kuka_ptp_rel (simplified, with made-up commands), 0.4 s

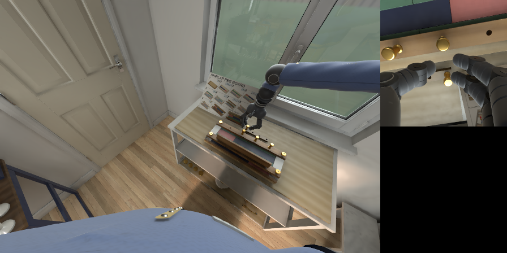R joints 101 40 -116 103 -69 4 100, 757 -235 871, 0 3 -100, 61 79 2, 24, tips 0 -23 177, 15 23 178, -15 23 178. Torso joints 704. Base. Camera 132 12 1515, 63 15 -76, 23 -97 0

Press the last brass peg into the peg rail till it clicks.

PTP_REL {A1 0.32, A2 -2.52, A3 -4.12, A4 -7.67, A5 2.75, A6 2.23, A7 -29.20}
GRIP(24.6)
SET_torso({t1 1.2})
